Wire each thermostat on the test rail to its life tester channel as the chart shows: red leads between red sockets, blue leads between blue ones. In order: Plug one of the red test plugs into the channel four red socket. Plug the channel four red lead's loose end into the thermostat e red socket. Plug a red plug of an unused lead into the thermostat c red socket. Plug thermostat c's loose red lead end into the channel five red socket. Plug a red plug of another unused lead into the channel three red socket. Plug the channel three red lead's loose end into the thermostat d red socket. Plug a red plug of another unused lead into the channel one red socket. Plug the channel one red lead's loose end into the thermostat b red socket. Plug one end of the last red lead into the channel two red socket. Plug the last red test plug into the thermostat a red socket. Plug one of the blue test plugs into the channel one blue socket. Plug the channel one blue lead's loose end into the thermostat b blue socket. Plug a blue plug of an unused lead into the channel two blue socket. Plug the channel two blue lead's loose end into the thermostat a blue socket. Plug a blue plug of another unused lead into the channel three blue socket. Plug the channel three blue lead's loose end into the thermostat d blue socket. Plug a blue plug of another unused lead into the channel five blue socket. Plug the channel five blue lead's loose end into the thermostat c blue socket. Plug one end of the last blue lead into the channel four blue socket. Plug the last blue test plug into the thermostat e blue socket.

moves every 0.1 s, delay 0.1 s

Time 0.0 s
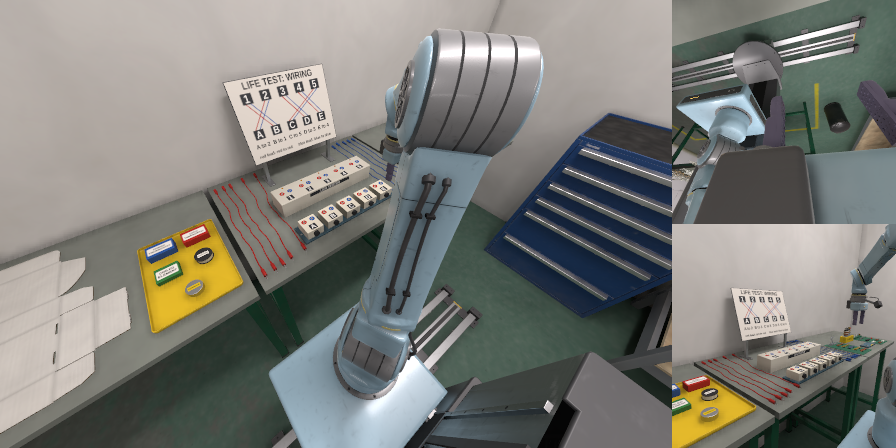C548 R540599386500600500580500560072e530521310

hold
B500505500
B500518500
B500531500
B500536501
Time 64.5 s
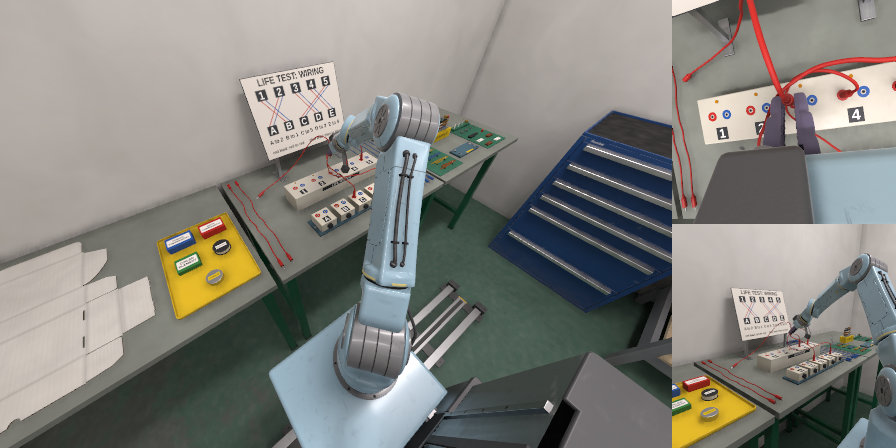C548 R495627458458570558581499559010e535551359

R498525499
R499516499
R500508499
hold
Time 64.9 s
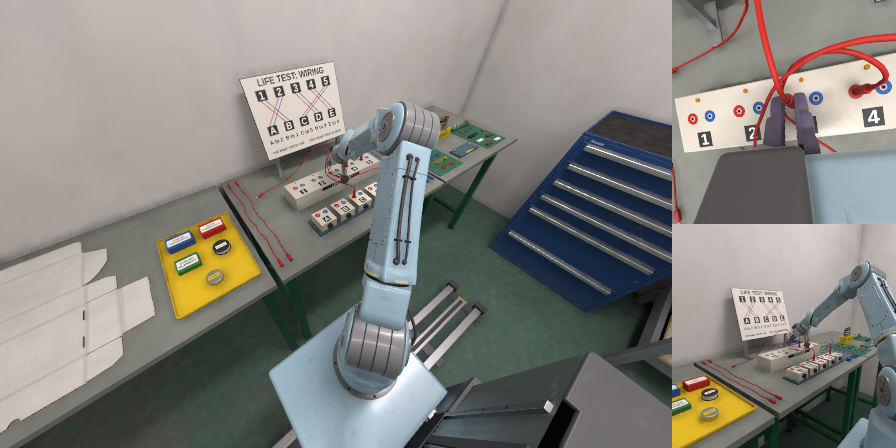C548 R495633458458570558581500559010e537555362

hold
hold
hold
R499505500
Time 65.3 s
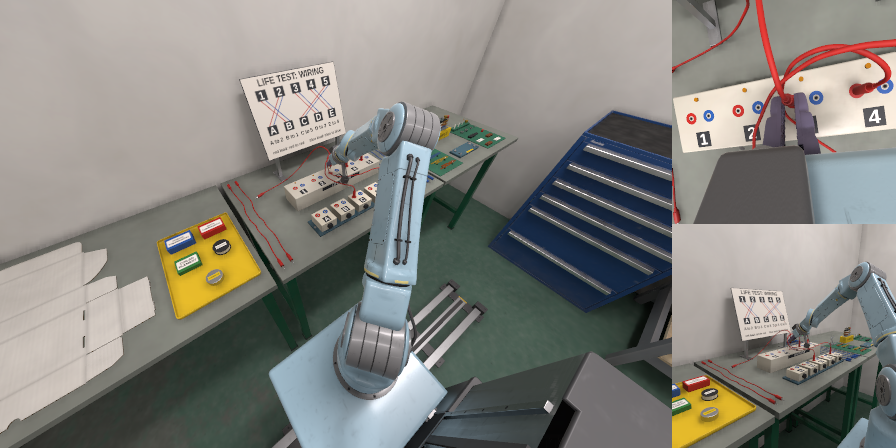C548 R495633458458570558581500559010e537555362

R499511500
R500512500
R500510500
R500507500
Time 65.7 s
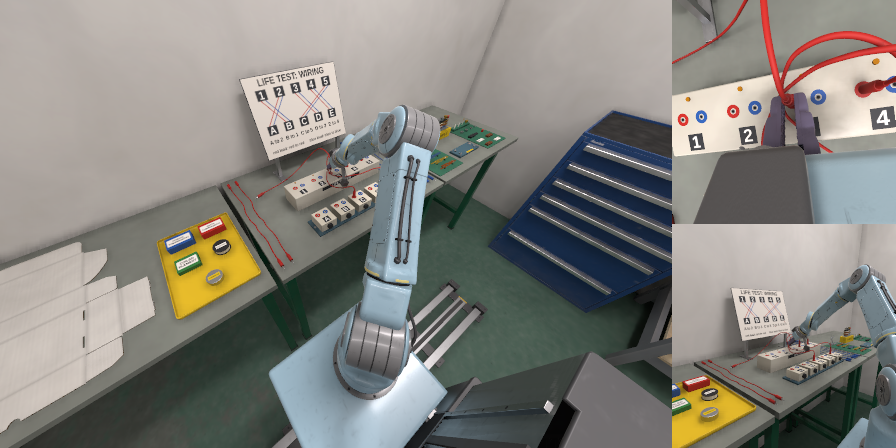C548 R494637458458570558581500559010e539557364

R500507501
R500507500
R500507500
R500506500
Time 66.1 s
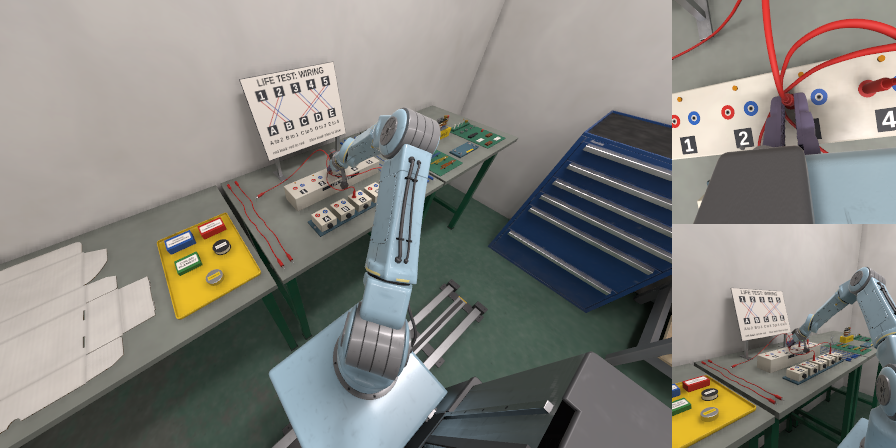C548 R494639458458570558581499559010e540559365

hold
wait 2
R499505500
R499507500
R499510500
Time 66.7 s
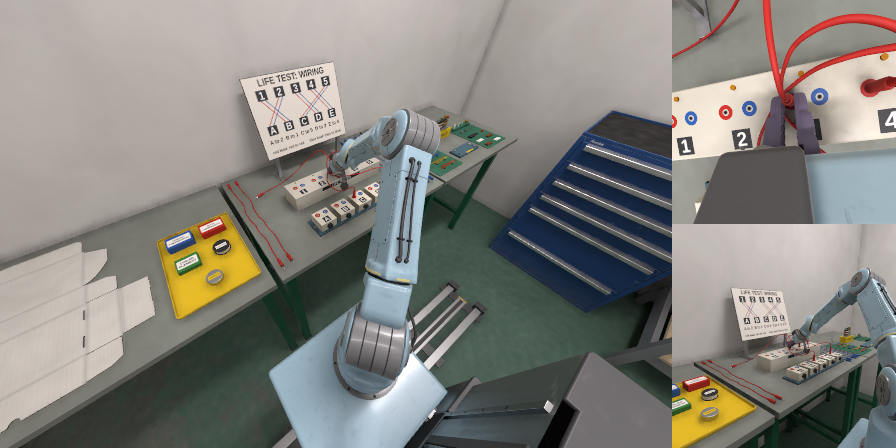C548 R494640458458570558581499559010e540560365

R499513500
hold
R499506500
R499502500
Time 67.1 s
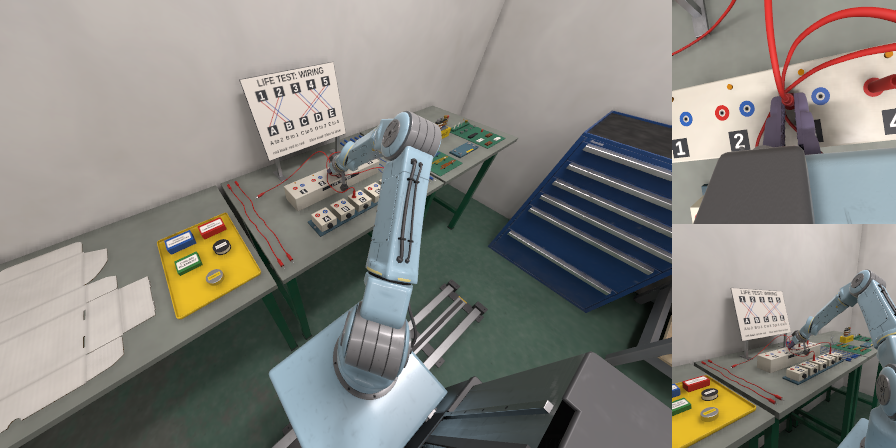C548 R494642458458569559581499559010e541561366

R499499499
hold
R499498499
hold
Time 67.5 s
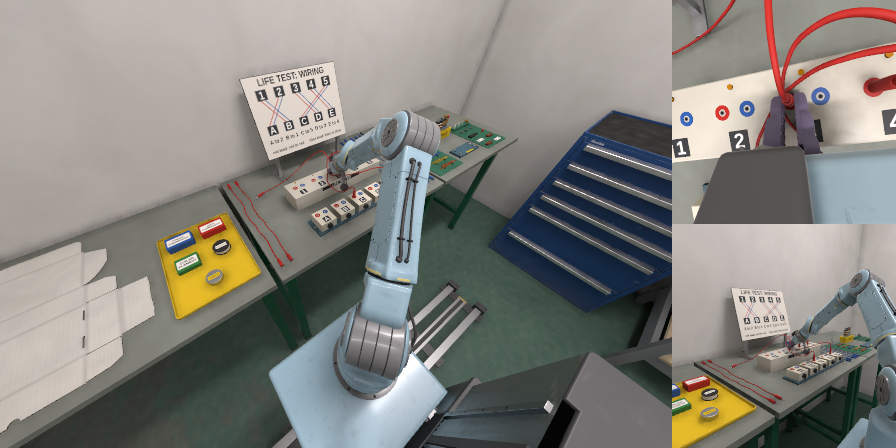C548 R494642458458570558581499559010e540560365

hold
R500498499500500501510
hold
hold
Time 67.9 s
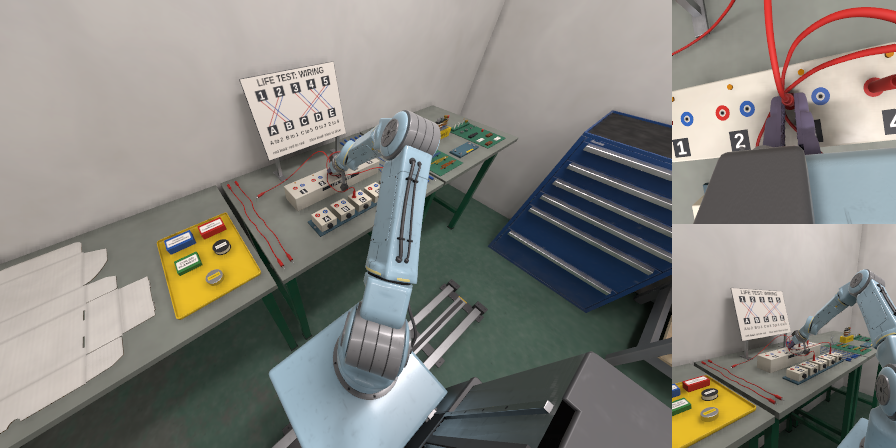C548 R495641458458570558581500559018e541560365

R499500500
R500496498
R502488493
R504477491
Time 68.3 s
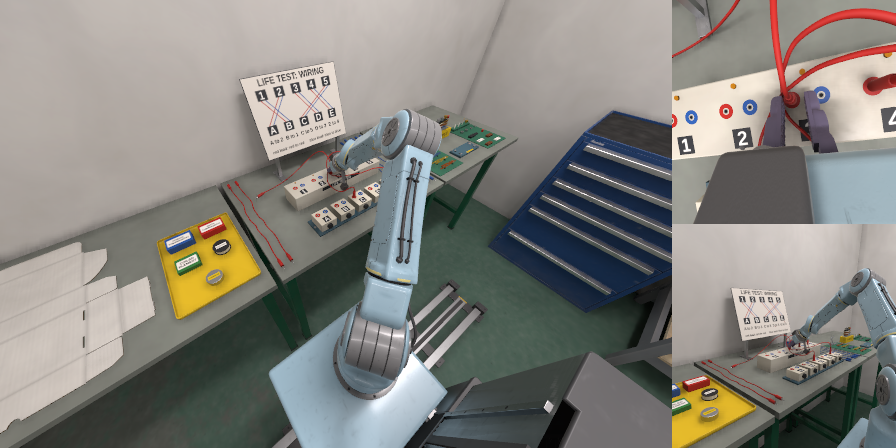C548 R495639456458570558581500559021e541558364

R505466491
R505456493
R504447496
R499443498498500501500
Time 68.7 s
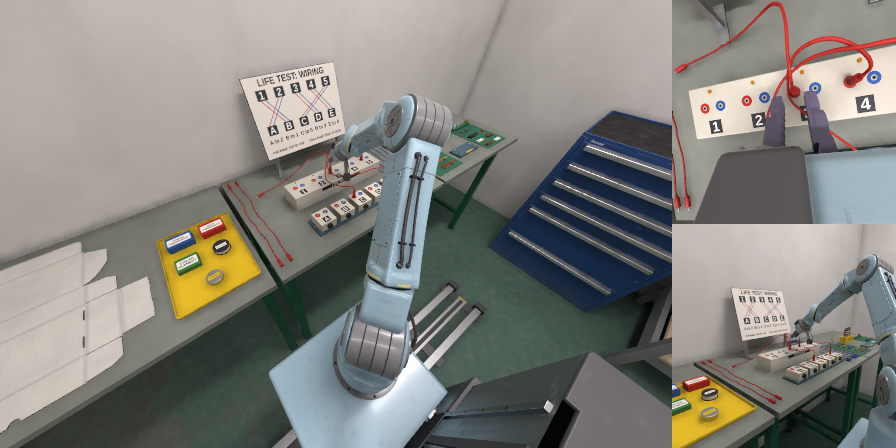C548 R497620453458570558581500559021e538547354

R493443499496502503500
R481450499492505507500
R465466498487509511500
R454479499483512514500
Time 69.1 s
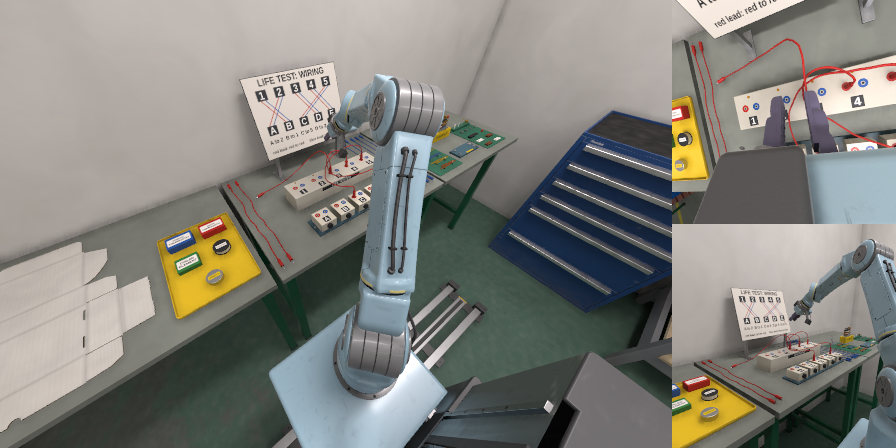C548 R488599452455572552584516551021e526540349

R452491498480513515500
R455498498479514516500
R457500498478515515500
R461501497477515513500
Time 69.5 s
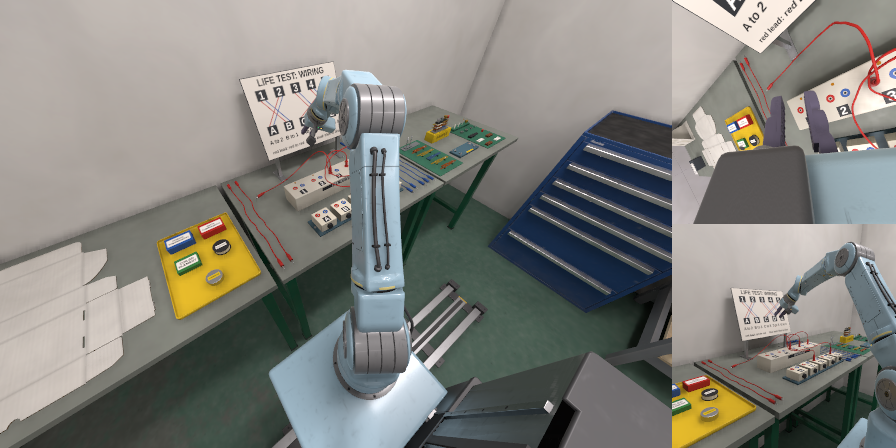C548 R468596451447575539585548522021e514544353

R462501498477515512500
R463501498477515512514
R464502498476515511500
R465504498476516510500
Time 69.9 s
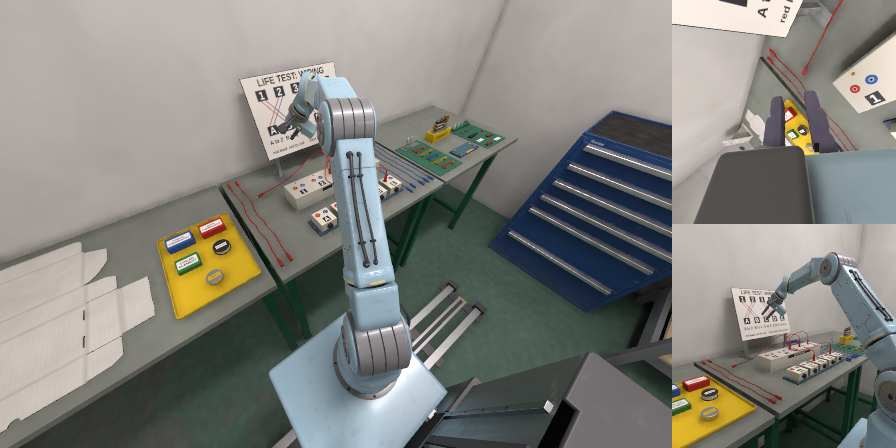C548 R451597450441577524575564482028e504552360

R465508498476515508500
R468513497475515507500
R473521498474515507500
R481529498474515506500
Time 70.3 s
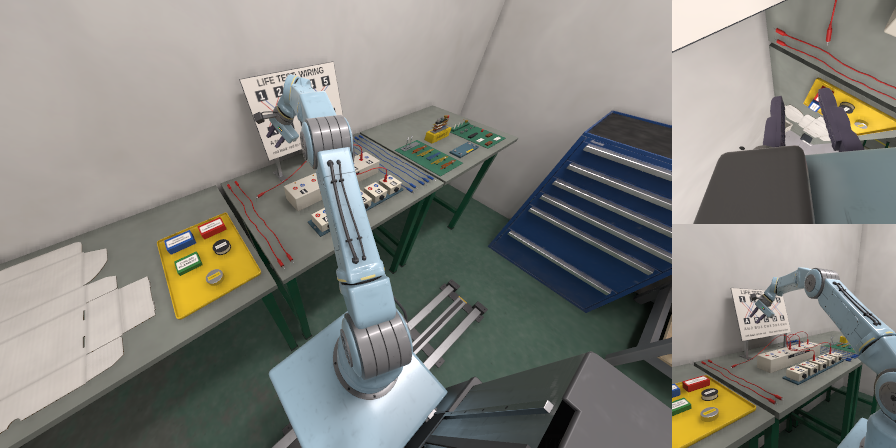C548 R438603449436576509559557443035e495564367

R490535498474515504500
R496539498475515503500
R499543498474515502500
R499547498474514501500
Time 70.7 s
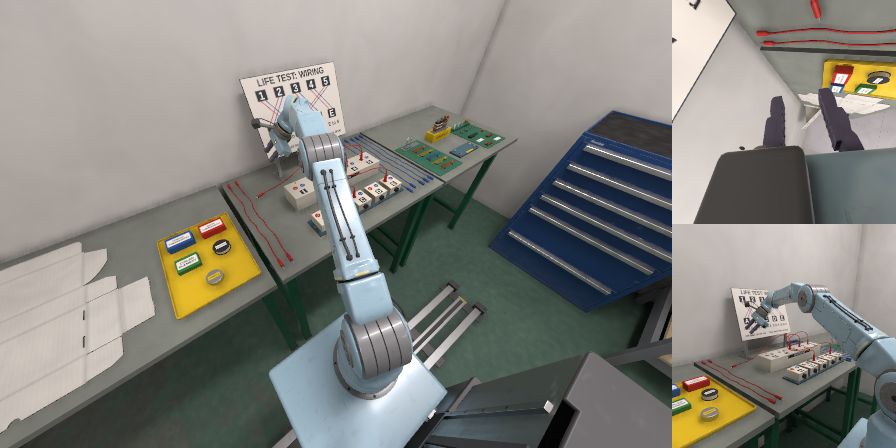C548 R435620448433574494540529413035e493577374

R499549499477512500500
R497547498482509500500
R492545497487507500500
R487536496493504499500
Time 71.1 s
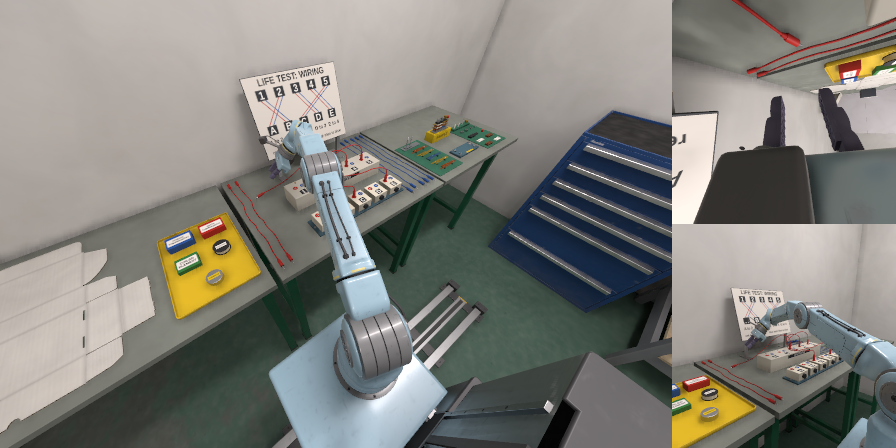C548 R433641447431571483526502403035e491592379

R487525496
R490517497
hold
hold
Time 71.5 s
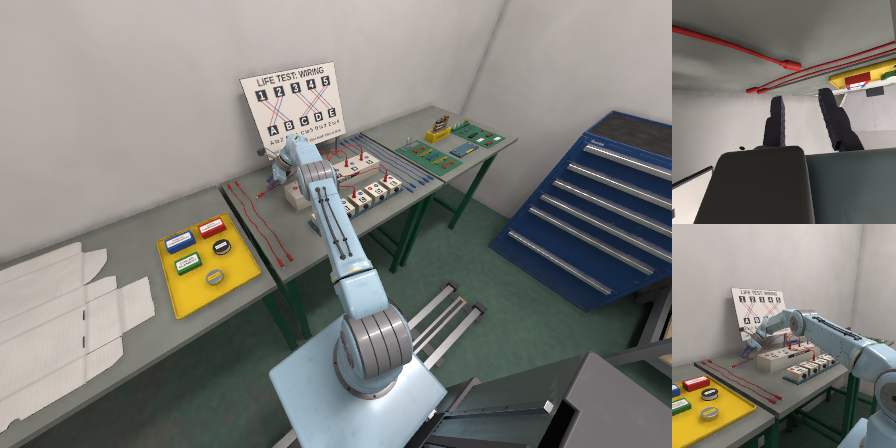C548 R429648446432571482525500403035e489596379

hold
hold
hold
R492508498499502501500
R483515496499504501500
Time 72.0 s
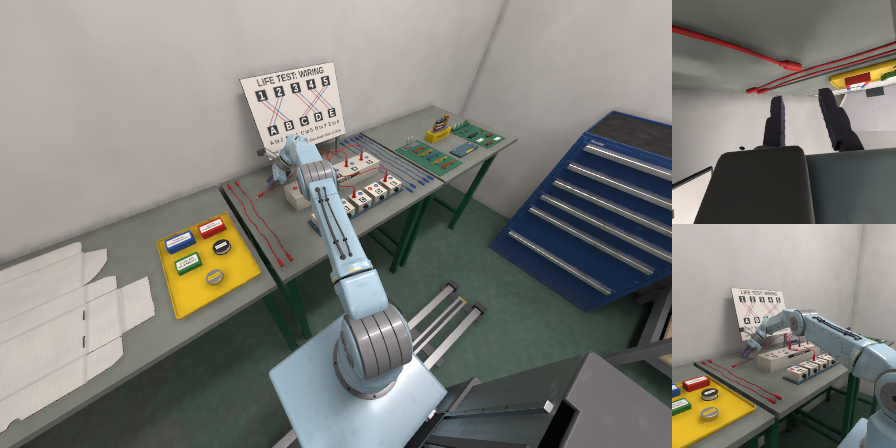C548 R427649446431570483524500403035e488596379

R480519495500504500500
R482517496500504500500
R485516497
R488514498
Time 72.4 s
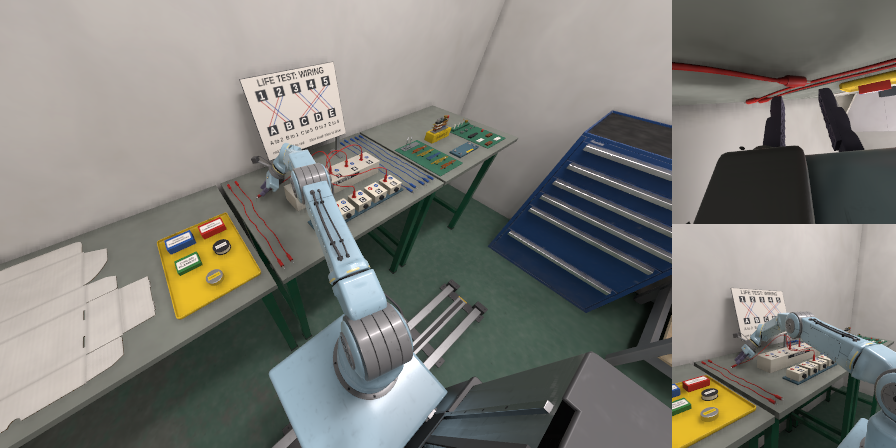C548 R420657444430570486518499402035e484599378

R492511498
R495508499
R497505500
R499502500
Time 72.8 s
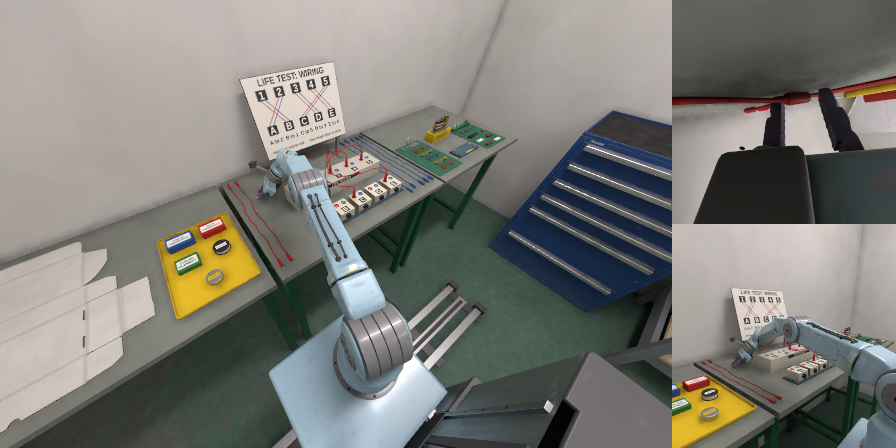C548 R417661444430570486518499402035e482603378

R500502500500500500465
hold
hold
hold
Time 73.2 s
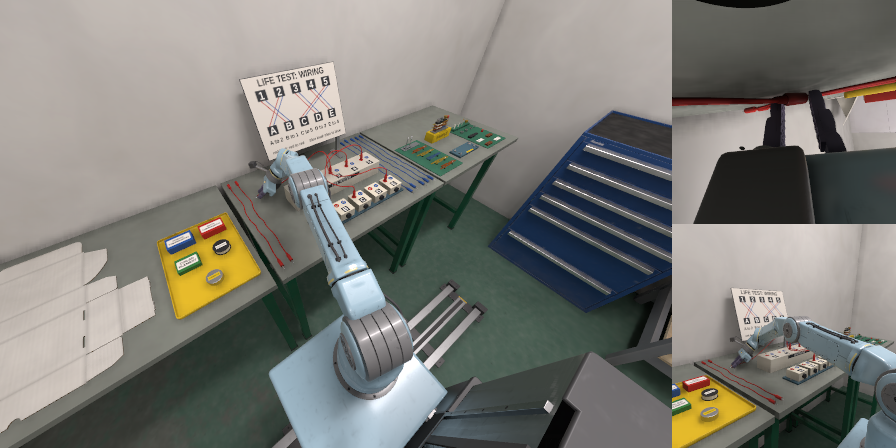C548 R417661444430570486518499402015e482602378

R500502500
hold
hold
hold
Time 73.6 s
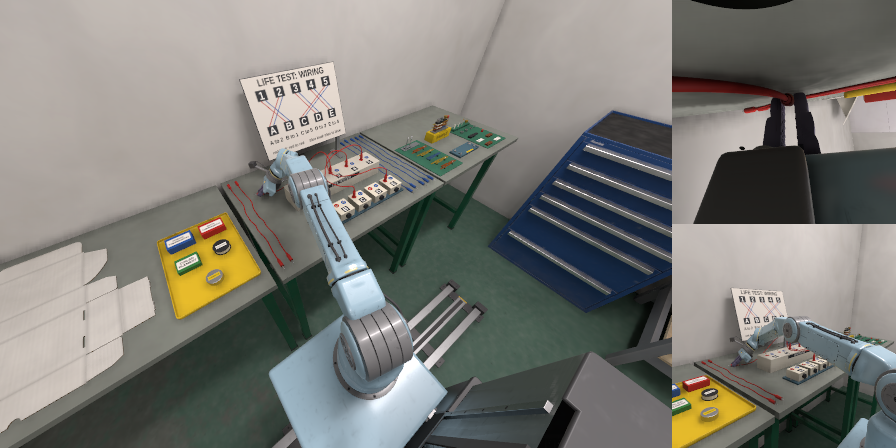C548 R417661444430570486518499402010e482602378

hold
hold
R506489501
R512476502
R519463502502499500500
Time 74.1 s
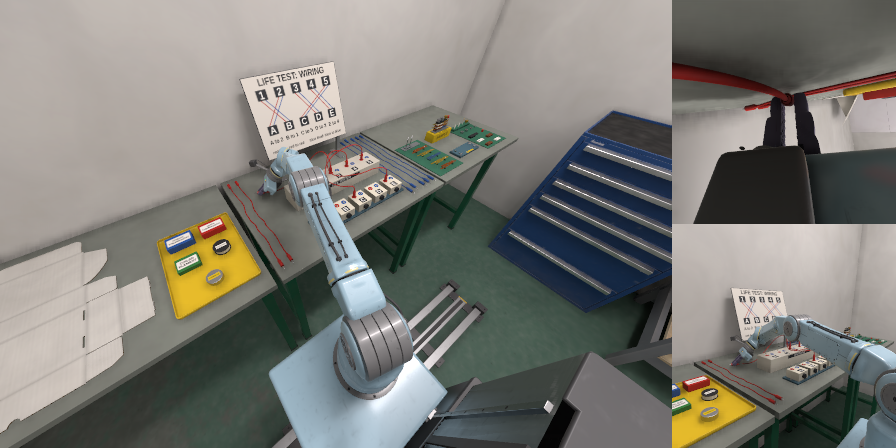C548 R419655444430570487518499402010e484598378

R524458501505497500500
R530451499510494500500
R533448498515492500500
R534447498519489499500
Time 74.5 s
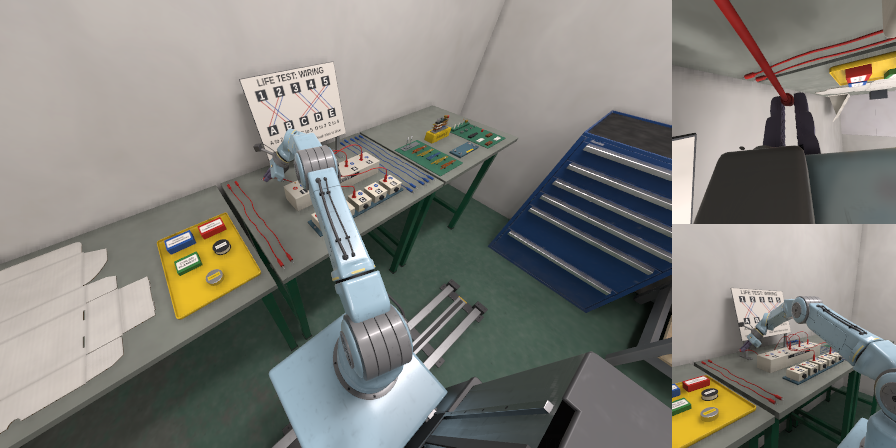C548 R432635444430571492526515404010e492577373

R535449498522487498500
R535450499524486498500
R535451498526485497500
R536459496526485496500
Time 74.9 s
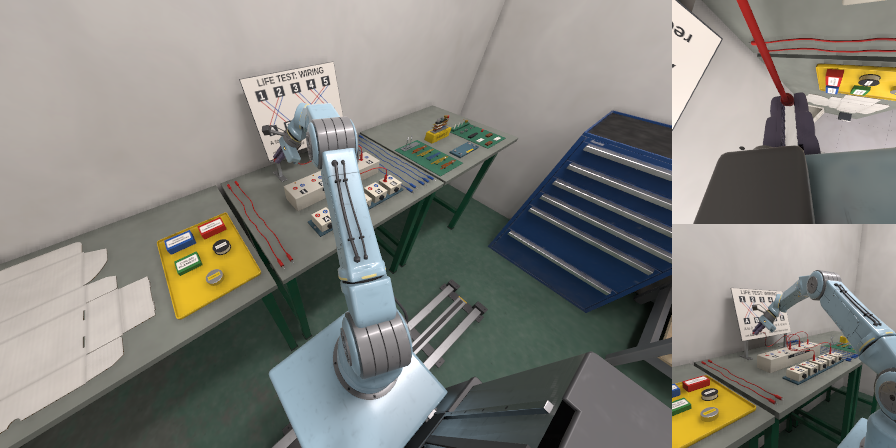C548 R447613443433574505545545423010e502558364

R538465493525485495500
R540472490525485494500
R543478488525484492500
R545486485524484491500
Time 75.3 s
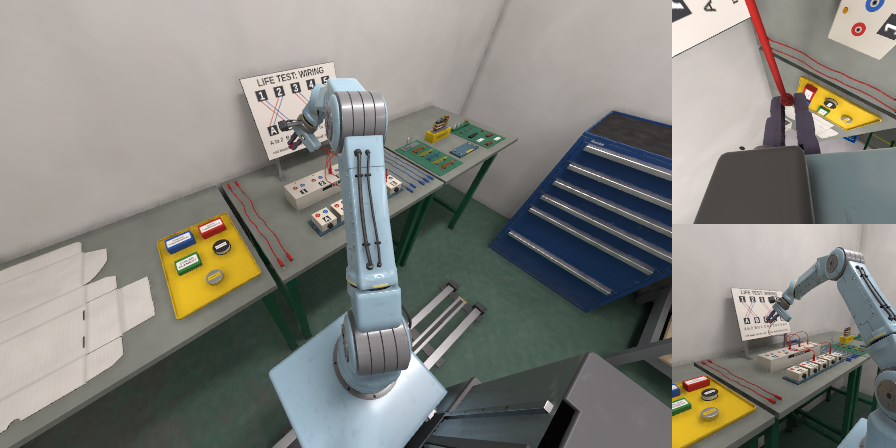C548 R465600439437576519565564458010e513543352

R546492484524484491500
R546496483524484490500
R547498482524484488500
R548498482523484488500
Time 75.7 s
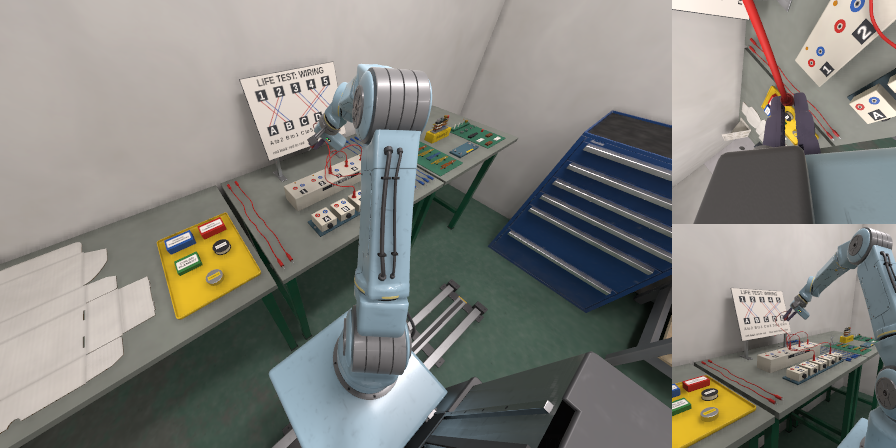C548 R486598431443575533580560500010e525533338

R549497483522485487500
R554498487522485486500
R557498493521485485500
R560498506520485485500
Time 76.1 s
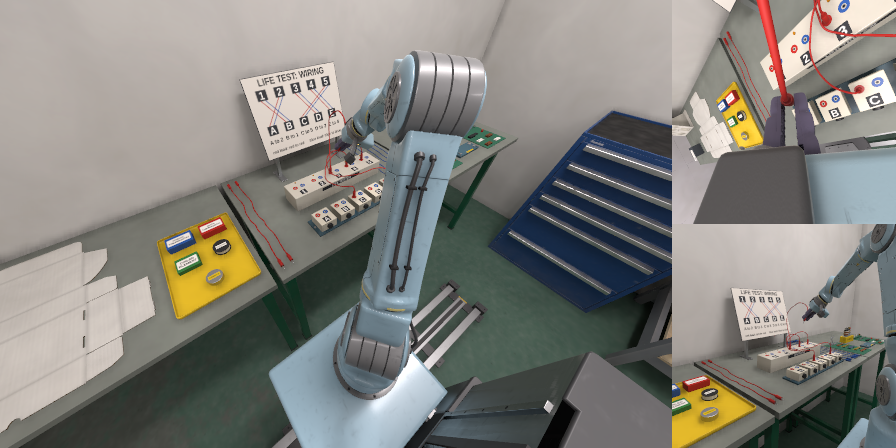C548 R509597426450574546586536536010e534528327

R558501518518487486500
R553514526516489487500
R544527527513491489500
R528543520509494492500
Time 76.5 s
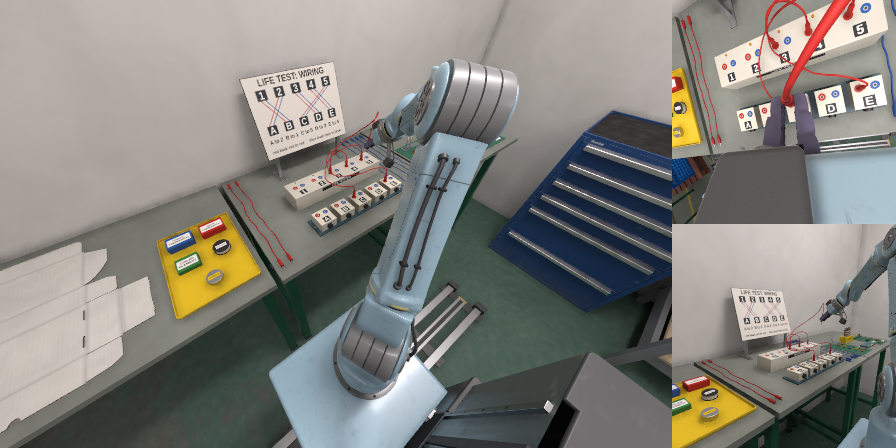C548 R532603435455571555582508557010e546534334

R514555511505497495500
R505558504
R501555501
R500545500
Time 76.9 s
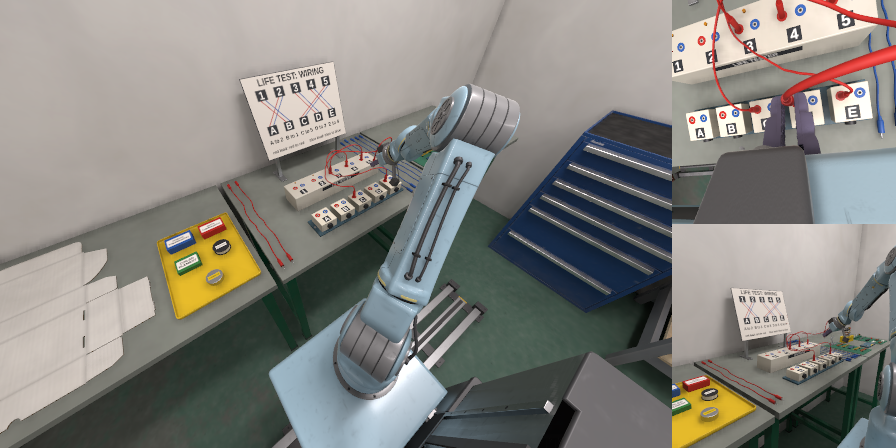C548 R537627438457570557581502559010e557544343

R499536499e517519513
R499526499e513515509
R499518500e509511506
R500509500e505506503
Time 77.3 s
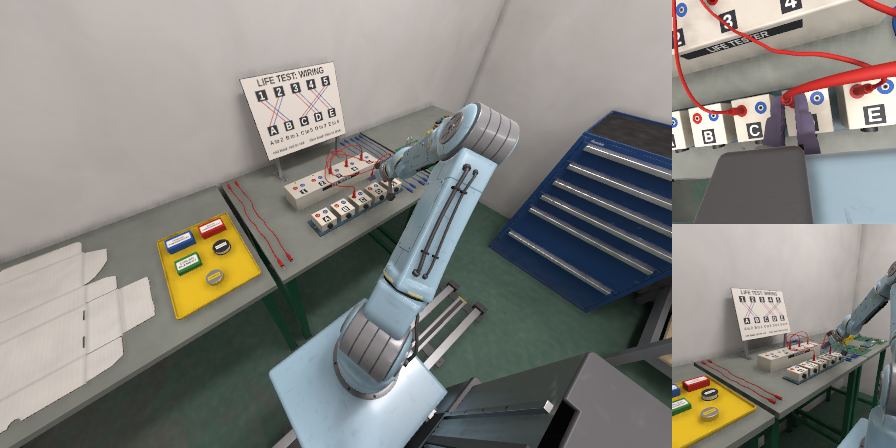C548 R536639438457570557581502559010e564551347

Re502501501
hold
hold
R500500500501499500500
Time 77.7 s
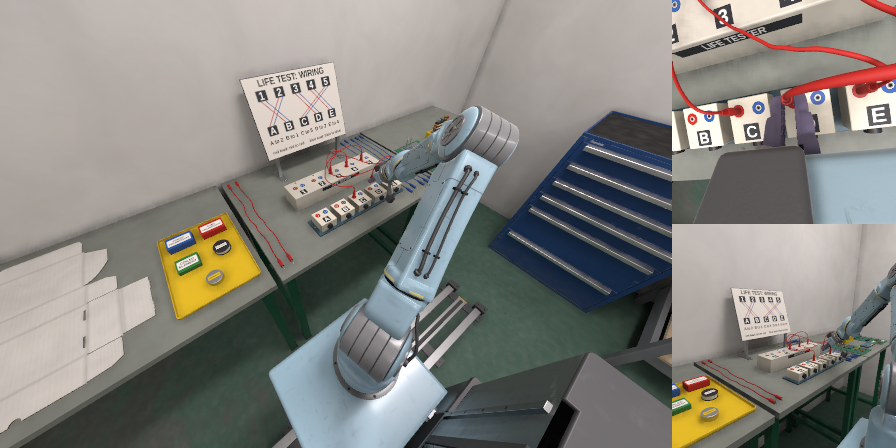C548 R536640438457570557581502559010e564552347

R500500500
R501505500
R500509500501500500500
R501511500
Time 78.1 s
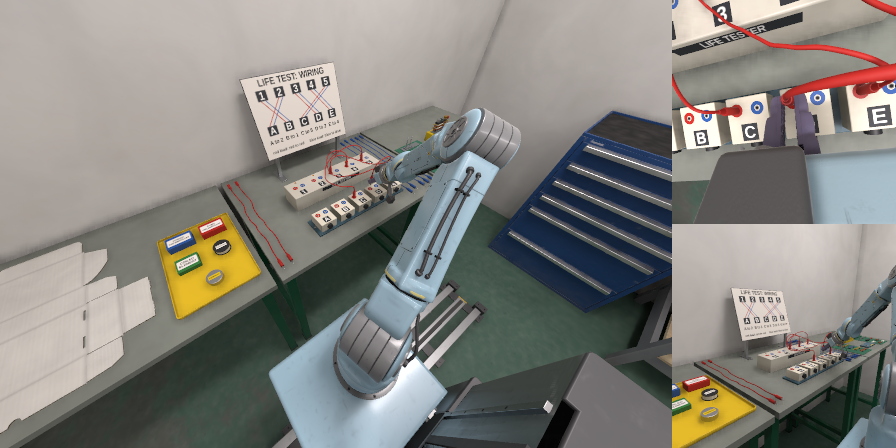C548 R536642438457570557580501560010e567554348

R501510500
R499508500
R500507500
R501507500
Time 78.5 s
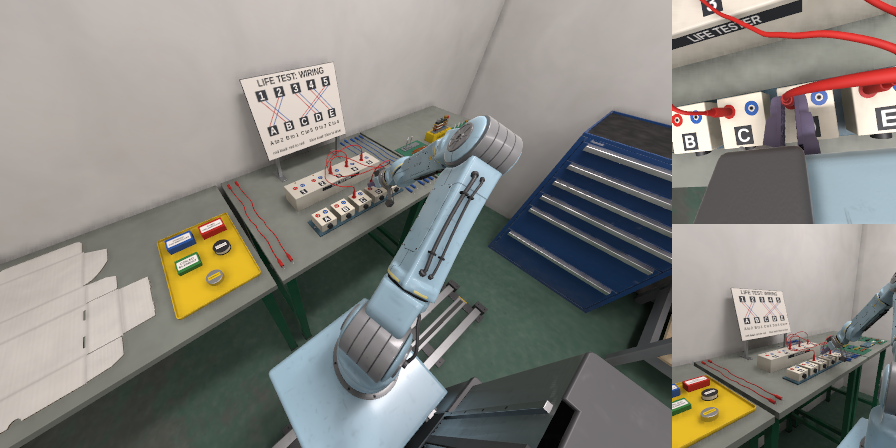C548 R537646439457569557580501560010e570557349

R500507500
R500505500
R500504500
hold
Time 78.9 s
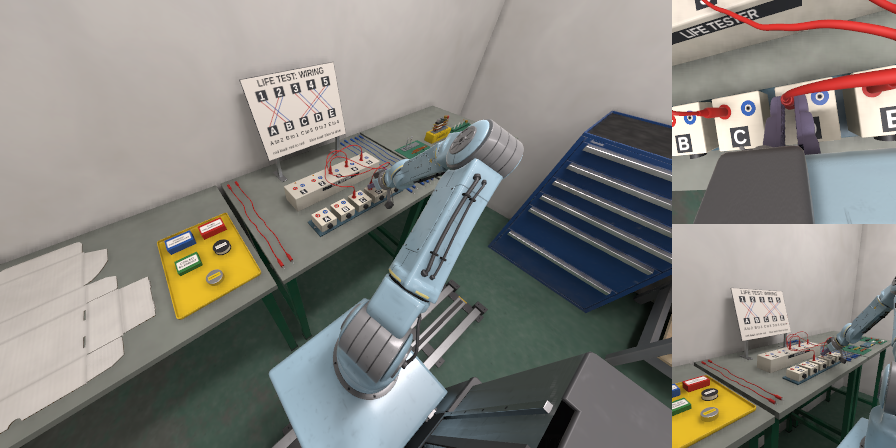C548 R537647439457569558580501560010e571558349

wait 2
R500504500
R500507500
R500510500
R500512500
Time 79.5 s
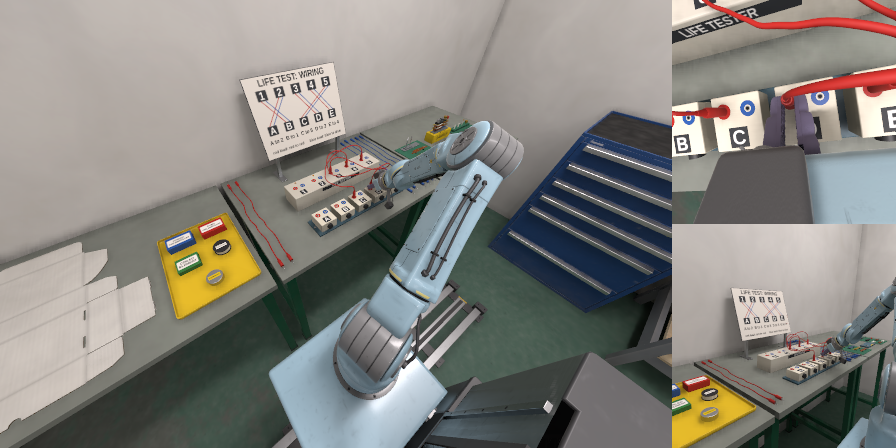C548 R537648439457569558580500560010e573560350

hold
R500505500
R500502500
R500498500
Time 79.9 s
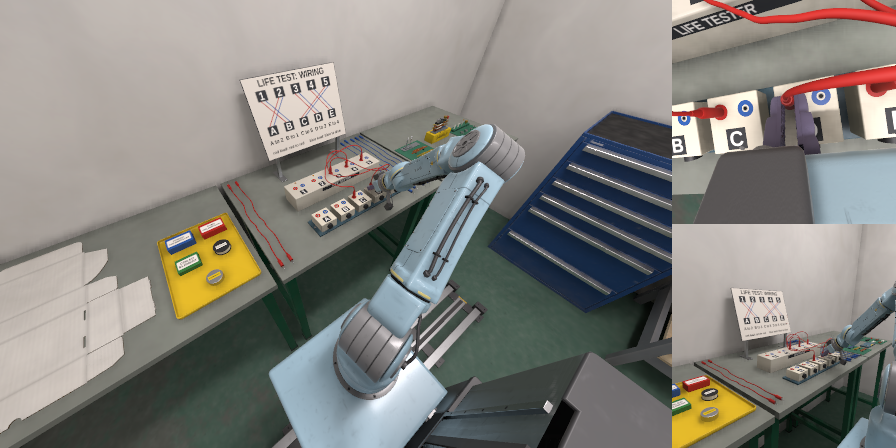C548 R537649439457569558580500560010e573560350

hold
hold
hold
R501498500500500500510
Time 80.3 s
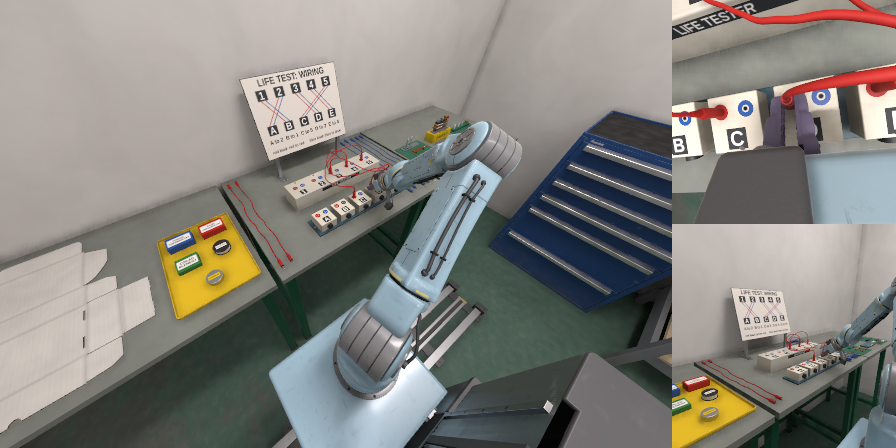C548 R537649439457570557580501560010e571559350

hold
R501499500
hold
R501499499
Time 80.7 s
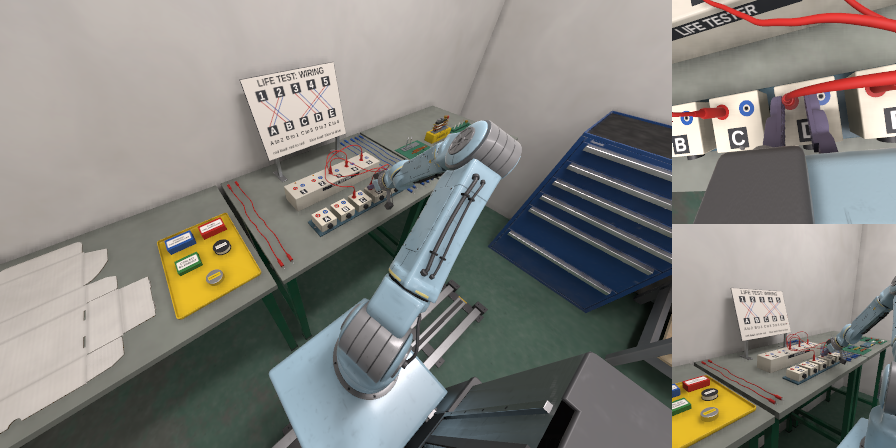C548 R537649439457570557580501560021e571559350

R502492495
R503483492e492484489
R504473491e485476485
R504465492
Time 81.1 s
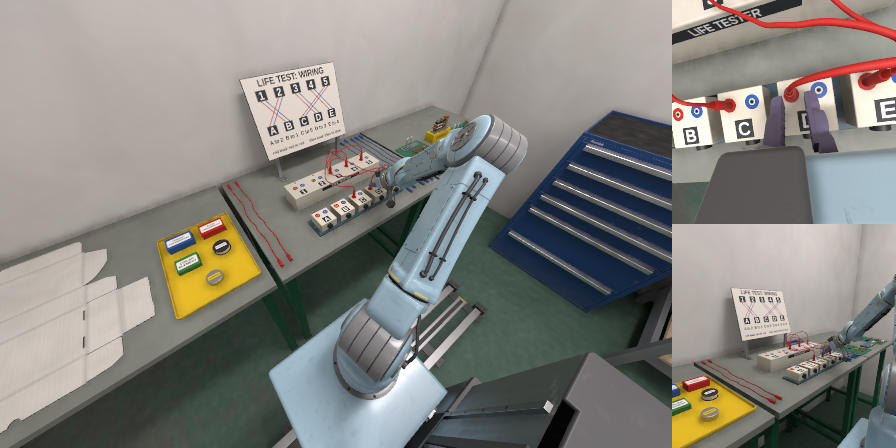C548 R538641436457570557580501560021e568552345

R504455494
R502448497
R500442498
R498441498
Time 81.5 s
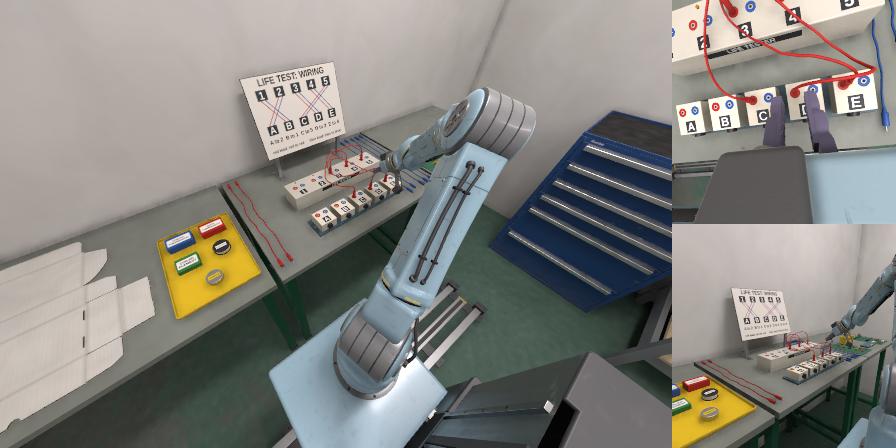C548 R539618434457570558580501560021e556539336

R488445493
R475451487
R461466478499500499500
R453483473498500498500
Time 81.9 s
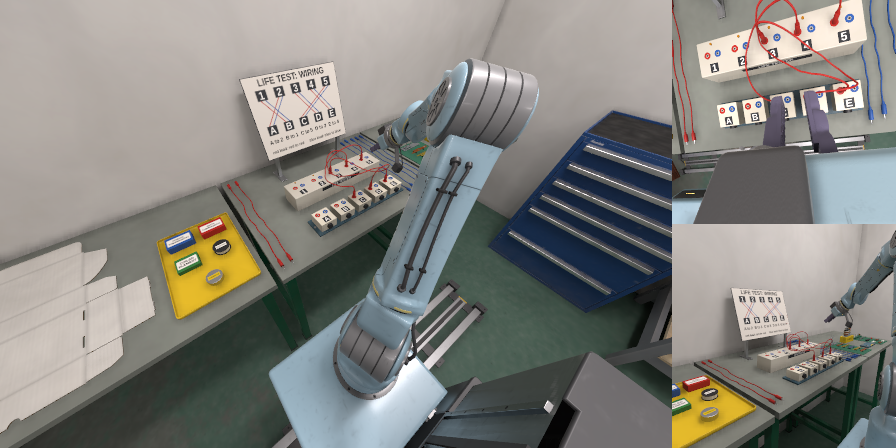C548 R529598428457570557580500559021e543528325

R449494470494500496500
R449501469489500493500
R451504469485500490500
R456504471484500488500
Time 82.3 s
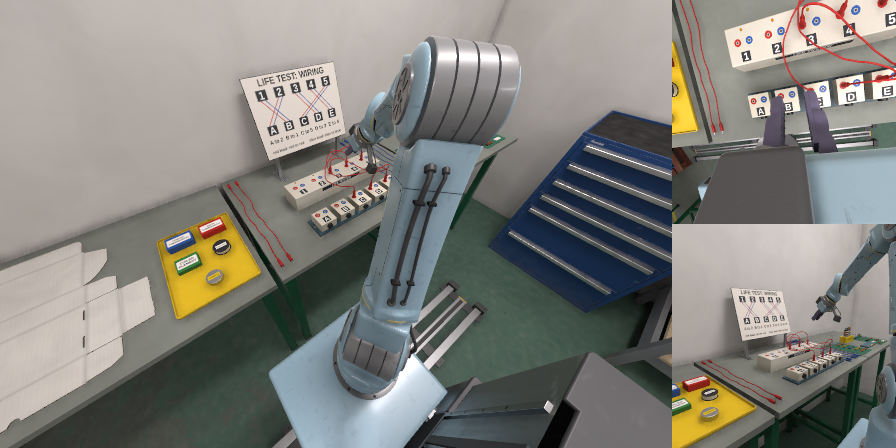C548 R504597412467584543581501559021e528523316

R457506471482499486500
R458510471480499484500
R458514470477500483500
R459518471477500482500
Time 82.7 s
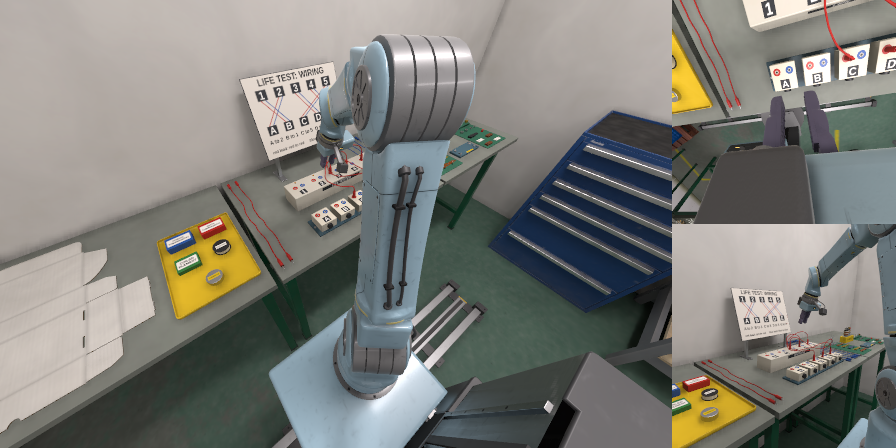C548 R488601401485597519581501559021e518523318

R459522471476500482500
R461525472475500482500
R461528472475500482500
R460530472476500482500
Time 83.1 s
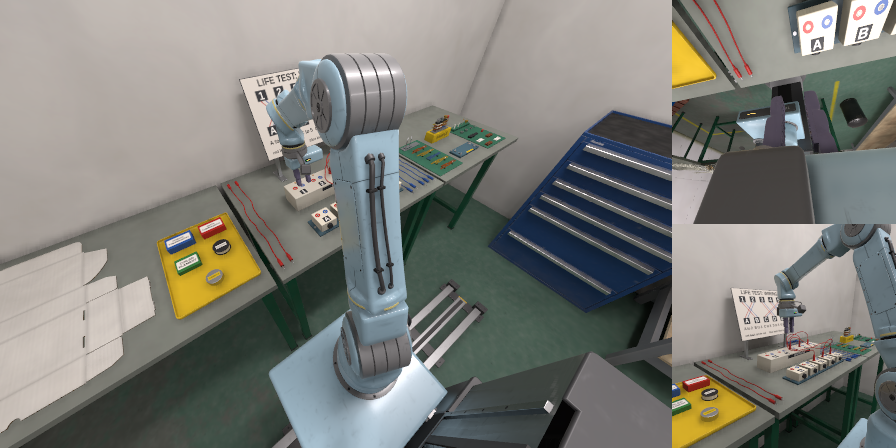C548 R470611388512598483581500558021e504531332

R461532472476499483500
R462535473477499484500
R468540477480500486500
R477546481484500488500e468542531
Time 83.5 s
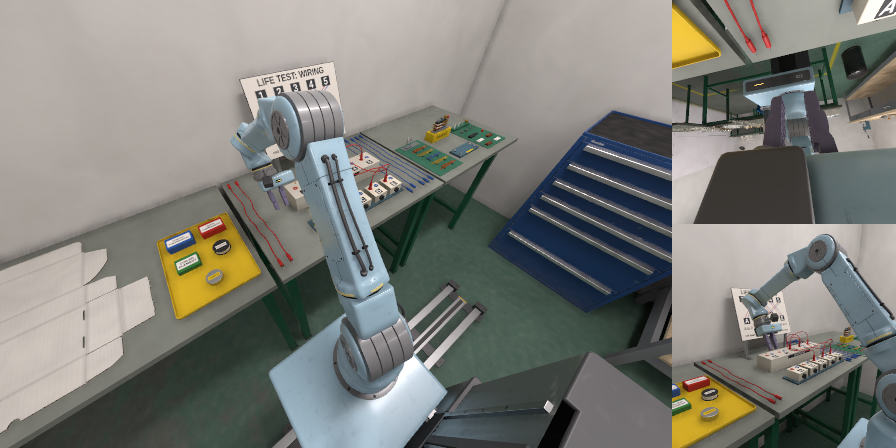C548 R454627376535581453581500559021e486547348

R487546485488500491500
R496542486492500495500
R503533486
R507524488499500500500
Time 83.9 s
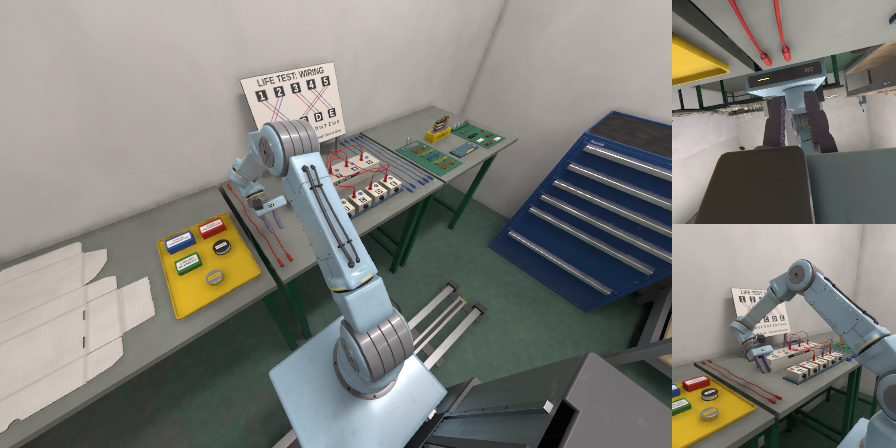C548 R452645370542571444581500559021e479559356

R506515492
R502506497
hold
hold
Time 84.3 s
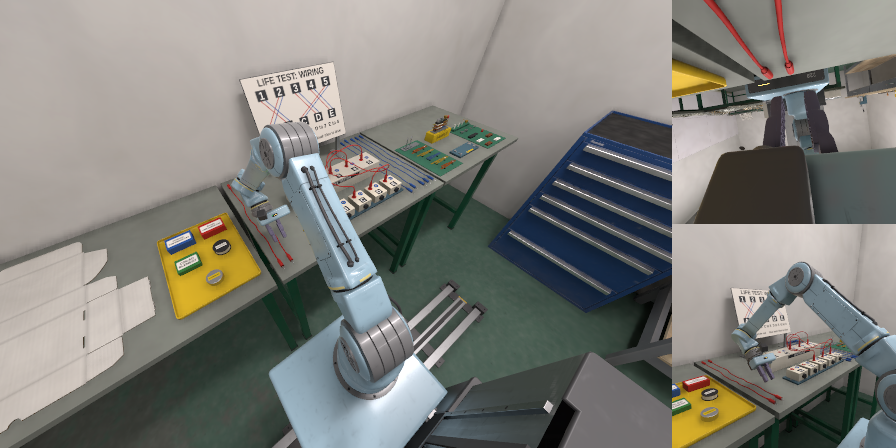C548 R453649368542571443581500559021e478560356

hold
R506507493
R511514486
R513517484
R512517485
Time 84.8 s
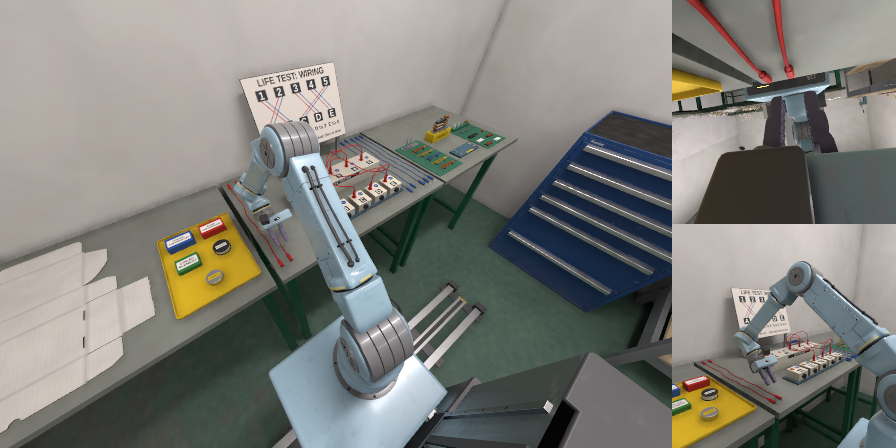C548 R456653364542571443581500559021e479559356

R510516487
R507514490
R505511494
R503508496
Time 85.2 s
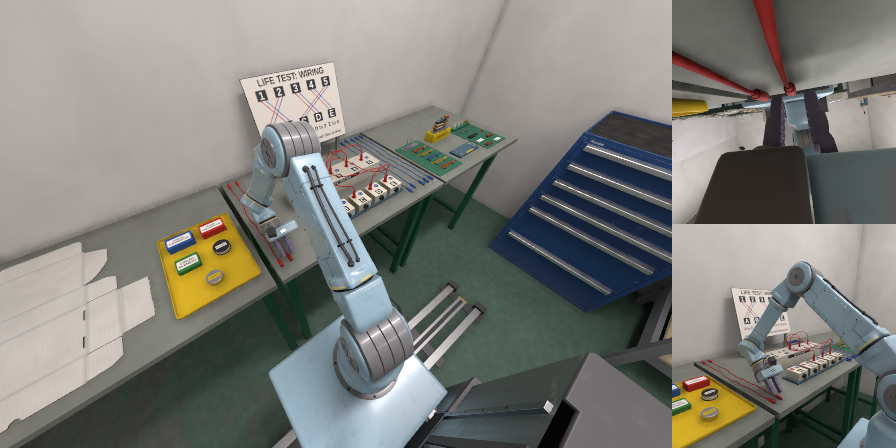C548 R460660359542571443581500559021e479560357

R501505498
hold
R500501500501499500490
R500501500501499500490
